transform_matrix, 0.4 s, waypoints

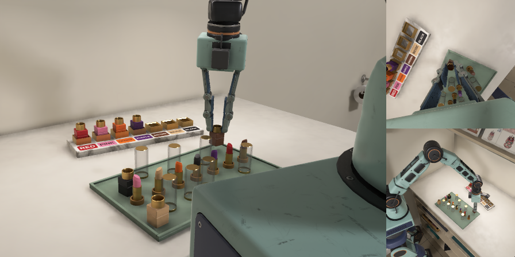R 563 -132 75, 7 -4 -100, -57 -82 0, 20. Camera -92 263 328, 84 -43 -34, -44 -90 4
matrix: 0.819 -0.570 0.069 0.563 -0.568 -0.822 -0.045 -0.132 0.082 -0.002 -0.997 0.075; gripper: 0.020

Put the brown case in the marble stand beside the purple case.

matrix: 0.785 -0.616 0.067 0.672 -0.614 -0.788 -0.046 -0.069 0.081 -0.005 -0.997 0.096; gripper: 0.017
